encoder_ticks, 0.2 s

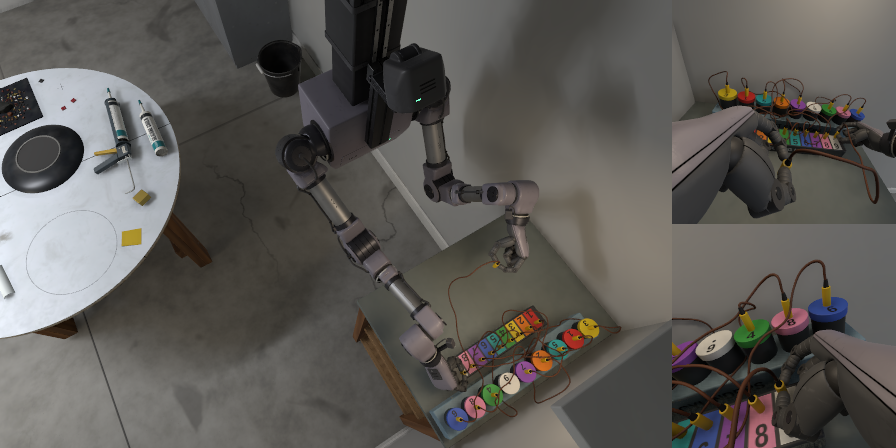R joints 46 -11 54 9 -50 47, 768 -78 61, 24 70 -67, 89 -43 -13, 0, tips 16 35 109, 22 56 110, 5 45 62, -12 43 56, -28 40 51. L joints 29 -3 120 23 -103 47, 561 146 205, 9 -71 -70, -96 -24 12, 0, tips 16 -35 109, 22 -56 110, 5 -45 63, -12 -43 56, -28 -40 51. Torso joints 513. Base. Camera 631 -430 1367, -33 19 -92, 50 87 -1
2574,1925,2661,2150,1475,2582,0,16,35,109,22,56,110,5,45,62,-12,43,56,-28,40,51,2378,2016,3415,2309,878,2588,0,16,-35,109,22,-56,110,5,-45,63,-12,-43,56,-28,-40,51,513,0,0,2048

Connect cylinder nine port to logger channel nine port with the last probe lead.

2571,1925,2662,2150,1476,2581,0,18,50,101,21,43,101,5,44,63,-12,42,56,-27,40,51,2378,2016,3416,2309,878,2588,0,18,-43,105,22,-48,105,5,-44,63,-12,-42,56,-27,-40,51,513,0,0,2048
